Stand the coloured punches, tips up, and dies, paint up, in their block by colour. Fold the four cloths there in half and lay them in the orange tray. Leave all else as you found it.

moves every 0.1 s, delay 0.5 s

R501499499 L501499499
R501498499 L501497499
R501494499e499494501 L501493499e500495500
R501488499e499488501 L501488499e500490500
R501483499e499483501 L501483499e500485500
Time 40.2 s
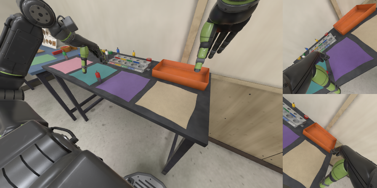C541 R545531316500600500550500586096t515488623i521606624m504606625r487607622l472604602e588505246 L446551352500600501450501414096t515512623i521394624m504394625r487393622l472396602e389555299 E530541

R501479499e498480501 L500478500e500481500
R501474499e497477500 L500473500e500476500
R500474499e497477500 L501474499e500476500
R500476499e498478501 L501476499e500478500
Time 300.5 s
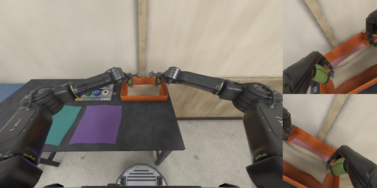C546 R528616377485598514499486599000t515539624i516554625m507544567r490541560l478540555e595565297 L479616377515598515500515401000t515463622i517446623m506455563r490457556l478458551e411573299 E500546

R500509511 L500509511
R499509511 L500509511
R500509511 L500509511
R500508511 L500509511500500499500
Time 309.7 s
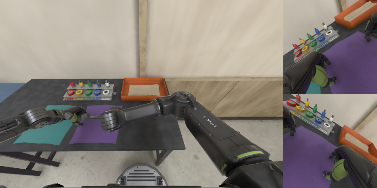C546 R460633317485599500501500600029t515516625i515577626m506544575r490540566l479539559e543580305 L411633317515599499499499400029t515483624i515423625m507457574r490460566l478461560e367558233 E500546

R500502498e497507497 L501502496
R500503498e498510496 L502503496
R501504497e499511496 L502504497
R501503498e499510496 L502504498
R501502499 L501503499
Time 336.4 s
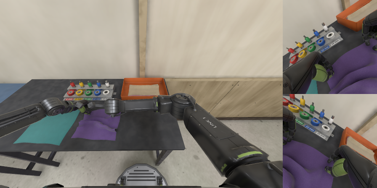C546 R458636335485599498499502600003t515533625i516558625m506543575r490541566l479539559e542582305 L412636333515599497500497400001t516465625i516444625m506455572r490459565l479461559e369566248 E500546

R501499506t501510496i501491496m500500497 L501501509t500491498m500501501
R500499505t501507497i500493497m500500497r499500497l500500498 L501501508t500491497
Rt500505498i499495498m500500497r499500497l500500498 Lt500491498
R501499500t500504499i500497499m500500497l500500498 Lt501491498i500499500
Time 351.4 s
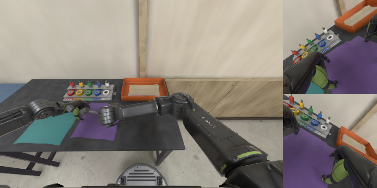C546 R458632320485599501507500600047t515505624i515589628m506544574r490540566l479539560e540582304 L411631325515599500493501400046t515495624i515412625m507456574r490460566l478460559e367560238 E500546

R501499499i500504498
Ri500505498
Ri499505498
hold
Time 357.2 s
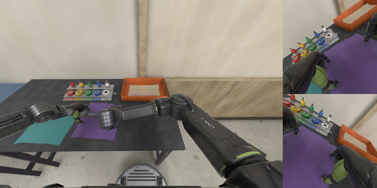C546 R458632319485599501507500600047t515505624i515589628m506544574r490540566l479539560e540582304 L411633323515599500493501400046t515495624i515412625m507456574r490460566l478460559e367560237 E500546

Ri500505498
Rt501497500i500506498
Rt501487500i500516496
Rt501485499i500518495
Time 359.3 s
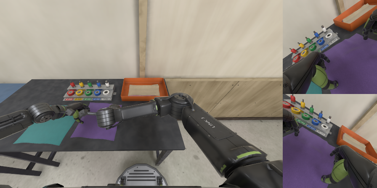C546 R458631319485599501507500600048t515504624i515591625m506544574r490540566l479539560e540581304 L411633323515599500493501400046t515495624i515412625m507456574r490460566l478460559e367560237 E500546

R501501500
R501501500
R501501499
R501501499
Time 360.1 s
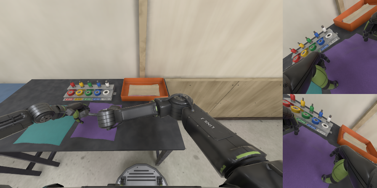C546 R458633319485599501507500600046t515505624i515588626m506544574r490540566l478539560e540582304 L411633323515599500493501400046t515495624i515412625m507456574r490460566l478460559e367560237 E500546

R501504499 L502503499
R501505499 L501504499
R501504499 L501504500499500500500
R501504499 L501504500
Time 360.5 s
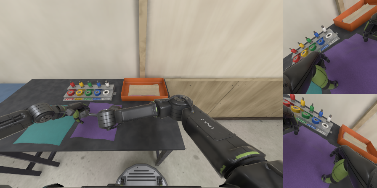C546 R458633319485599501507500600046t515505624i515588626m506544574r490540566l478539560e540583303 L411633323515599500493501400046t515495624i515412625m507456574r490460566l478460559e367560237 E500546

R501504499 L502503499
L502502499
L501500499
hold
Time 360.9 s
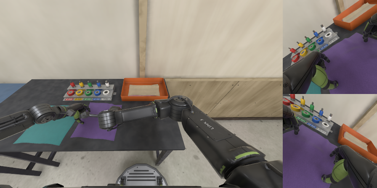C546 R458635319485599501507500600046t515505624i515588626m506544574r490540566l478539560e540584303 L411635324515599499493500400046t515495624i515412625m507456574r490460566l478460559e367561238 E500546

hold
Rt500507500i500495499 Lt500493500i500508500
Rt500512500i500489500 Lt500498500i500504500
Ri500488500 Lt500493500i500508500m500500499r500500499l501500499
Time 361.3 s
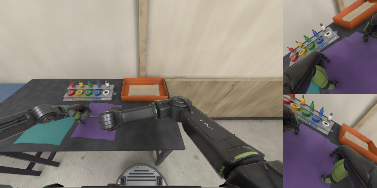C546 R458637319485599501507500600046t515505624i515588626m506544574r490540566l478539560e540585303 L411636324515599499493500400046t515495624i515411625m507456574r490460566l478460559e367562239 E500546

R501500500t500505500i500497500m500500499 Lt501489500i501512500m500500497r500500497l501500497
Rt500508500i501493500m500500497r500500497l500500498 Lt501487500i501513500
Rt500511499i501490499l501500497 Lt501488500i501512500m500500497r500500497
Rm500500497r500500497 Lt500489499i500510499m500500497r500500497l500500498
Rt500512499i500490499m500500497r500500497l501501497 Lt500489499i500509499m500500497l501500498
Ri500493499m500500497r500500497 Lt500489499i500508499m500500497r500500497l501499498
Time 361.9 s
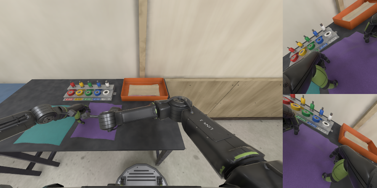C546 R458636319485599501507500600033t515514624i515581626m506544574r490540566l478539560e540585303 L411636324515599499493500400041t515492624i515415625m507456574r490460565l479460559e367562239 E500546

Rt500506500i500496500m500500497r500500497l500500498 Lt500493499m500500497r500500497l500499498
Rm500500497r500500497l500500498 Li500502500m500500497r500499498l500500498
Rm500501498r500501498l500501498 Lm500499498l500499499
Rm500501500r500501500l500501500 Lt499498500i499499500m500500501r499498500
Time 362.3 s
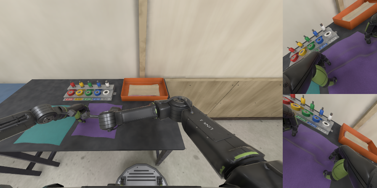C546 R458637319485599501507500600023t515520624i516573625m506544571r490540563l479539557e540585303 L411636324515599499493500400024t516481624i516428625m507456569r490460561l479460556e367562239 E500546

Rt500502500i499500500m500500502r500501502l500500502 Lt499500501i499498501m500500503r499499502l500500502
Rt500501500m500499503r500500503l500499503 Lm500500504r500500503l500501503
Ri499501501m500499503r500500503 Lm500500503r500500503
Rm500500503l501499502 Lt499499500m500500503r500500503l501501502
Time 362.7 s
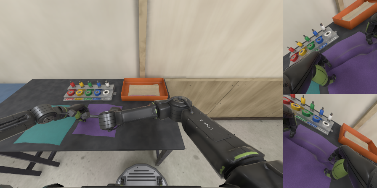C546 R458636319485599501507500600017t515524624i516568625m506544566r490540559l479541553e540585303 L411636324515599498493500400015t516475623i516435624m507456565r490460558l479459553e367562239 E500546

Rr500500502 Ll501501502
Rt500504499i500497499m500500502 Lt499497500i500502500m500500502r500500502
R501501500499500500500t501509498i501493498m500501500r499500500 L501501500499500501500t500492499i501506499m499500500r500500499
Rt501512498i502490498m500500497r500500497l500500498 Lt500489498i501510498m500500497r500500497l500500498
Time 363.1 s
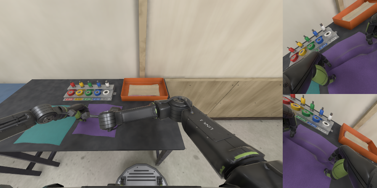C546 R458636319485599501507500600017t515524624i515569625m506543569r490541562l478540556e540585303 L411636324515599499493500400016t516476624i515433625m507456569r490459562l478460556e367562239 E500546

R501501500499500500500 L501501499499500500500t500488497
Ri501494499m500500497l501500498 Lt500490498i501508498m500500497r500500497l501500498
Rt500505499i500495499m500500497r500500497l501501498 Li501504499m500500497r500500497l501499498
Rt500504499m500500497l501501498 Li500503499m500500497l501499498
R501499499t500504499i500496499m500500497r500500497l500500498 Lt500495499i500503500m500500497r500499497l500500498
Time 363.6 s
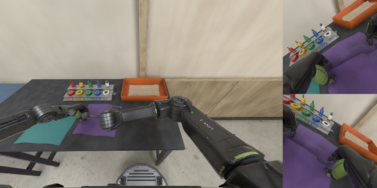C546 R458637319485599500507501600009t515530623i516564624m506544570r490541563l479539557e540585303 L411636324515599498493499400010t516472624i516437625m506457570r490459562l479461557e367562239 E500546

Rt500504499i500496499r499501498l500500498 Lt500495499m500499498l500500498
Rm500501498r499501498 Lt500494499i500503500m500499498
Rt500504500l500501499 Li500503499r499499499l500499499
Ri500497500m500501499r500501499l500501499 Lt501494498i501504499m500499499l500499499
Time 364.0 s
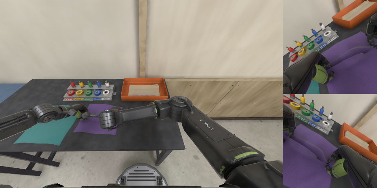C546 R458637319485599499507502600000t516536622i516558623m506543566r491541559l479540554e540585303 L411636324515599497493498400000t516465623i517445623m507456566r490459559l479460554e367562239 E500546

Lt501493498r500499499
Rt500504499i500496499r500501499l500501499 Lt500494498r500499499l500499499
Rt500505499i501495499r500501499 Li500504499
R501500499
hold
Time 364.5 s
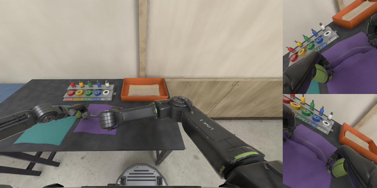C546 R458637319485599499507502600000t516539623i516556623m506545563r490542557l478541552e540585303 L411636324515599497493498400000t516462623i517447623m507455563r490458557l478459552e367562239 E500546

Rt500506498i501494498 Lt500494499
Rt500507498
Li501504498
Lt500493498i501505498
hold
Ri501493498
R501498499 L500498500
R501494499 L500493500
R501488499501500500500t500507498 L500487500501500500500
R501481499 L501481499502500500500
R501477498 L502478498
R501477498501500500500i501493498 L501477498
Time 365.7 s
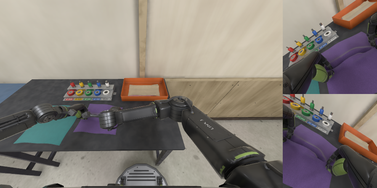C546 R458636319485599499507502600000t516540623i517555624m506545563r490543556l478542551e540584303 L411636324515599497493498400000t516462623i517447624m507455563r490457556l478458551e367562239 E500546

R501478499 L501478499
R500478499 L501479499
R501478499t500508497i501492497e497483504 L501479499
R501477499e498478505 L501478499
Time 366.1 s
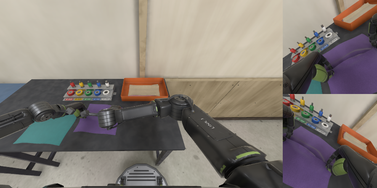C546 R458631319485599500507501600000t516541623i517555624m506545563r490543556l478542551e540581304 L411631324515599499493500400000t516461623i517447624m507455563r490457556l478458551e367560237 E500546

R502477499e498478504 L501478499
R502478499e497477503 L501478499
R502478500e499477503 L501478500
R502478500e498479502 L501478500
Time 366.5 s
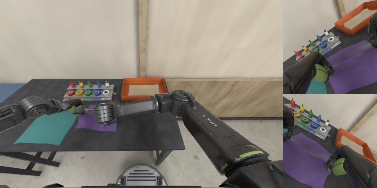C546 R458622319485599501507500600000t516540623i517555625m506545563r490543556l478542551e540575306 L411622323515599499493500400000t516461623i517447624m507455563r490457556l478458551e367558235 E500546

R503479500e501477502 L502479500
R505480502e503476502 L504480500501500501500
R508481504501499500500 L507481501
R511483505 L510482502501499500500
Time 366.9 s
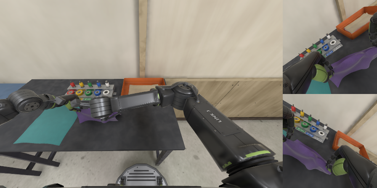C546 R459612319485599501507500600000t515540623i516555624m506545563r490543556l478542551e540565307 L411613324515599499493500400000t516461623i517447624m507455563r490457556l478458551e367557233 E500546

R513484506502498500500 L512483503502498500500
R514484507502498500500e514481501 L514483504502498500500
R514484507502498500500e514477500 L514484504502498500500
R514485508502498500500 L514484504502499500500
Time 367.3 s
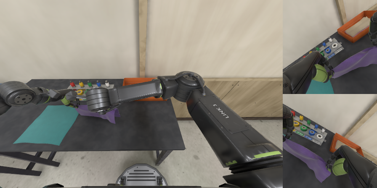C546 R460603320485599502506499600000t515540623i516555624m506545563r490543556l478542551e542556308 L412603324515599500493501400000t516461623i517447624m507455563r490457556l478458551e367556234 E500546

R514485508 L515484504502499500500
R515485508502499500500 L515485504502498500500
R515485507502498500500 L515484504502498500500
R514485507502498500500 L515484503502498500500
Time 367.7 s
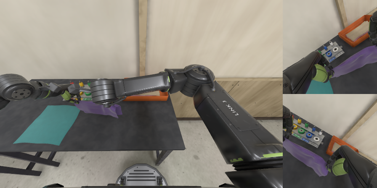C546 R465597323485599504504497600000t515540623i516554624m506545563r490543556l478542551e548549309 L416597326515599502496503400000t516461623i517447624m507455563r490457556l478458551e367557238 E500546

R513486506502499500500 L513486503502498500500e502499513
R510489504501499500500 L510489502e502498510
R506493502501499500500 L507493501e501498507
R503497501 L503496500
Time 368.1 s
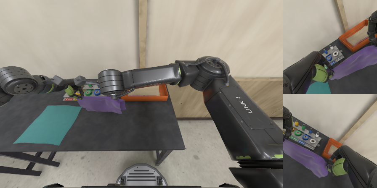C546 R471591327485599506502494600000t515540623i516554624m506545563r490543556l478542551e555545308 L422591328515599505498506400000t516461623i517447624m507455563r490457556l478458551e368558244 E500546

hold
L501499499501500500500
hold
hold
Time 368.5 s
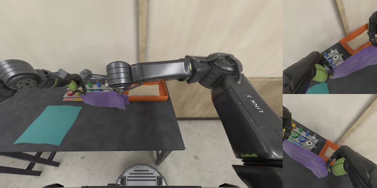C546 R475586330485599507500492600000t515540623i516555624m506545563r490543556l478542551e559543308 L427586330515599508500508400000t516461623i517447624m507455563r490457556l478458551e369558248 E500546

hold
hold
hold
hold
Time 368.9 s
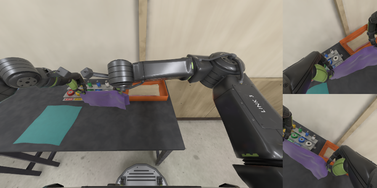C546 R475586330485599508500492600000t515540623i516555624m506545563r490543556l478542551e560543308 L427586330515599508500508400000t516461623i517447624m507455563r490457556l478458551e369558248 E500546

hold
hold
hold
hold
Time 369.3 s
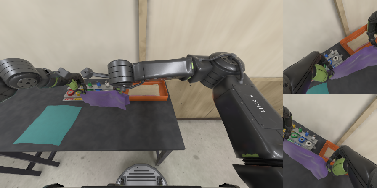C546 R475586330485599508500492600000t515540623i516555624m506545563r490543556l478542551e560543308 L427586330515599508500508400000t516461623i517447624m507455563r490457556l478458551e369558248 E500546

hold
hold
hold
hold
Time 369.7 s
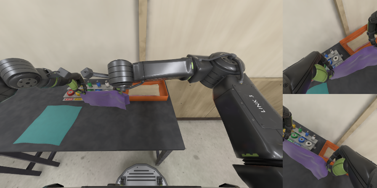C546 R475586330485599508500492600000t515540623i516555624m506545563r490543556l478542551e560543308 L427586330515599508500508400000t516461623i517447624m507455563r490457556l478458551e369558248 E500546

hold
hold
hold
hold
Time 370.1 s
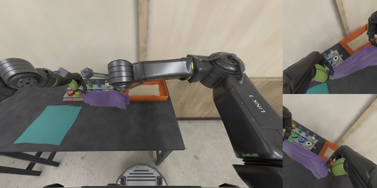C546 R475586330485599508500492600000t515540623i516555624m506545563r490543556l478542551e560543308 L427586330515599508500508400000t516461623i517447624m507455563r490457556l478458551e369558248 E500546

hold
hold
hold
hold
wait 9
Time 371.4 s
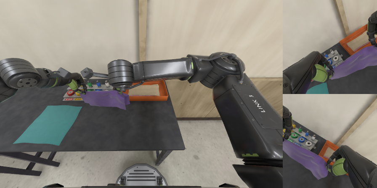C546 R475586330485599508500492600000t515540623i516555624m506545563r490543556l478542551e560543308 L427586330515599508500508400000t516461623i517447624m507455563r490457556l478458551e369558248 E500546

hold
hold
hold
hold
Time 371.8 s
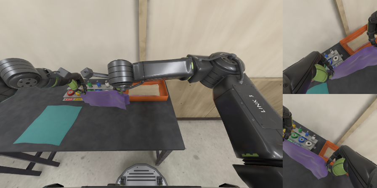C546 R475586330485599508500492600000t515540623i516555624m506545563r490543556l478542551e560543308 L427586330515599508500508400000t516461623i517447624m507455563r490457556l478458551e369558248 E500546

hold
hold
hold
hold
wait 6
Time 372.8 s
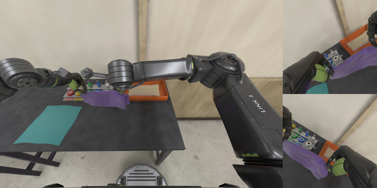C546 R475586330485599508500492600000t515540623i516555624m506545563r490543556l478542551e560543308 L427586330515599508500508400000t516461623i517447624m507455563r490457556l478458551e369558248 E500546

hold
hold
hold
hold
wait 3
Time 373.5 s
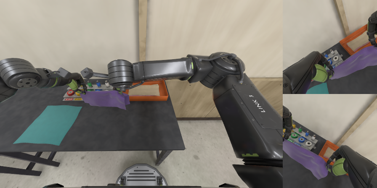C546 R475586330485599508500492600000t515540623i516555624m506545563r490543556l478542551e560543308 L427586330515599508500508400000t516461623i517447624m507455563r490457556l478458551e369558248 E500546

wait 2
R508498500 L508498500
R516498501 L516498501
R525497503501500500500 L525497503501500500500
R530497505502500500500 L530497504502500500500
R532497505 L532497504
R531498504501500500500 L531497503502499501500
R531497504501500500500 L531497503
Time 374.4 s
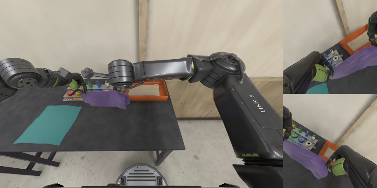C546 R477586330485599508500492600000t515540623i516555624m506545563r490543556l478542551e563543308 L429586330515598508500508400000t516461623i517447624m507455563r490457556l478458551e370558252 E500546

R531497504502500500500 L531497503502500500500
R531497505 L531497504
R531498505501500500500 L531497504501500500500
R531498505501500500500 L531498505502500500500
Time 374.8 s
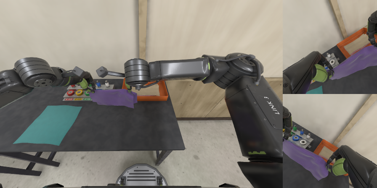C546 R489585333485598510500490599000t515540623i516555624m506545563r490543556l478542551e575543305 L441585333515598510500510401000t516461623i517447624m507455563r490457556l478458551e374560263 E500546

R530498507502500500500 L531498506e520500526
R528498509 L529498508e522497525
R527498511 L527498511501500500500
R526498514 L526498514
